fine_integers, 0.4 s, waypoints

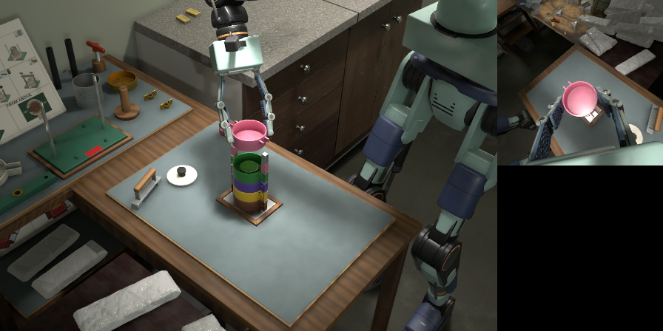R 550 -118 214, 23 55 -80, 92 -39 0, 70. Base. Camera 1164 635 955, -48 -59 -65, -78 63 0
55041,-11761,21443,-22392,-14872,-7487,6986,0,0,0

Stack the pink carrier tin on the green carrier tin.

55030,-11674,19173,-22399,-14859,-7495,6649,-3,4,0
